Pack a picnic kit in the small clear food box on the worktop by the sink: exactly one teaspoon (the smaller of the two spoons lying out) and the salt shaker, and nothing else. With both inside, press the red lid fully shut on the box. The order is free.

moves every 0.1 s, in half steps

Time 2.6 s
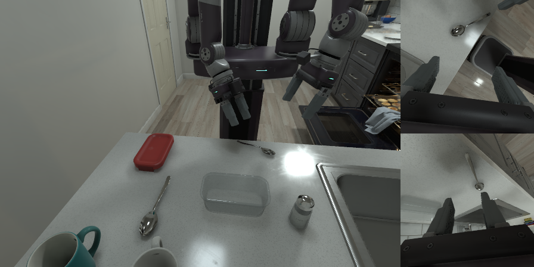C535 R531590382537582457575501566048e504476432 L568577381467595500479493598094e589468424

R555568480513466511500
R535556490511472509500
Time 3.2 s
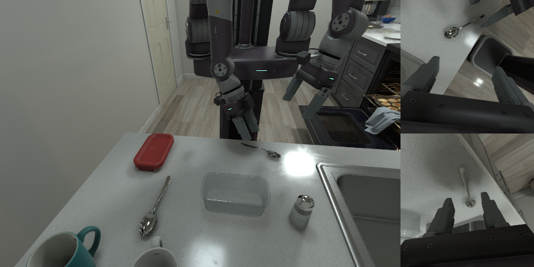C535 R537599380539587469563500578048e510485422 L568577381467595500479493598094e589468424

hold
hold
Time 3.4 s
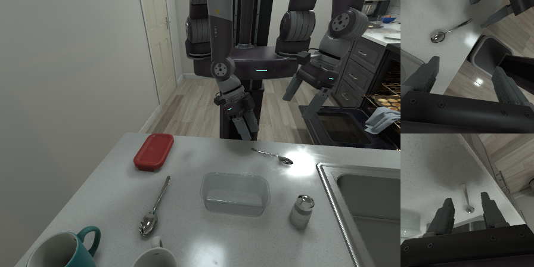C535 R538599380539587469563500578048e510485422 L568577381467595500479493598094e589468424

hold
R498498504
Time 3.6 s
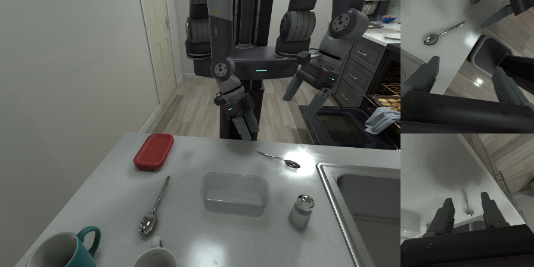C535 R537599380539587469563500578048e510485422 L568577381467595500479493598094e589468424

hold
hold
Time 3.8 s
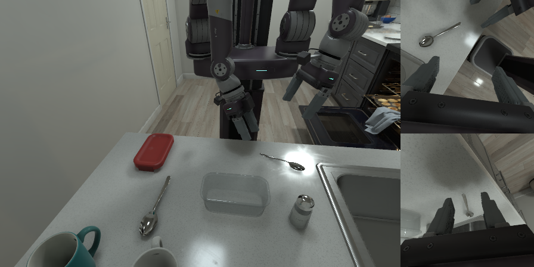C535 R537599380539587469563500578048e510484422 L568577381467595500479493598094e589468424

hold
R521494479
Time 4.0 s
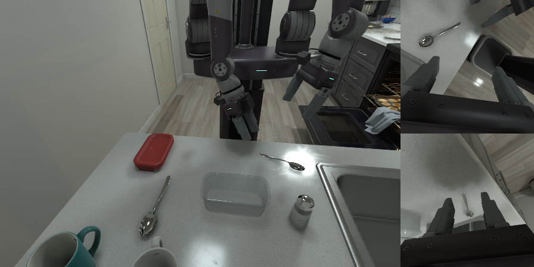C535 R538599380539587469563500578048e510484422 L568577381467595500479493598094e589468424

R543490455
R560488440
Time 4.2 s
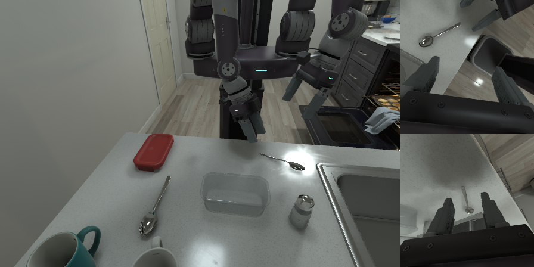C535 R543598374539587469563500578048e512485420 L568577381467595500479493598094e589468424

R562490438
R553500447
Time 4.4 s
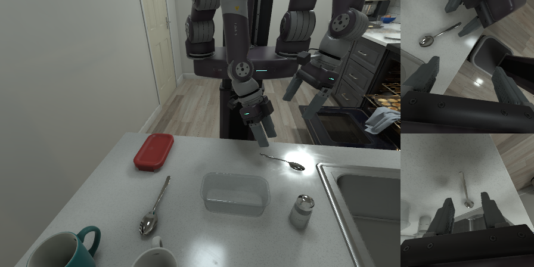C535 R550598367539587469563500578048e516486418 L568577381467595500479493598094e589468424

R536512464
R519510481
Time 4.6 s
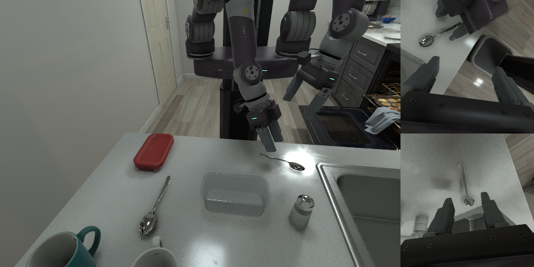C535 R553600364538587469563500578048e519489416 L568577381467595500479493598094e589468424

hold
hold
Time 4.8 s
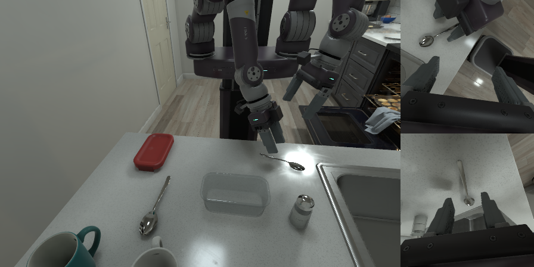C535 R553600364539587469563500578048e519490415 L568577381467595500479493598094e589468424

hold
R508518493498500500484 L498498502
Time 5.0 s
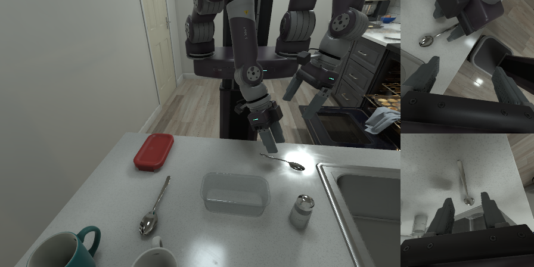C535 R553600363539587469563500578048e519490415 L568577381467595500479493598094e589468424

R519538485498500500478
R521540485
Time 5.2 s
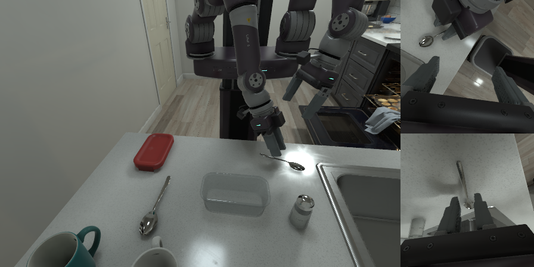C535 R556605361539587469563500578026e521494414 L568577381467595500479493598094e589468424

R515530487
R511522491
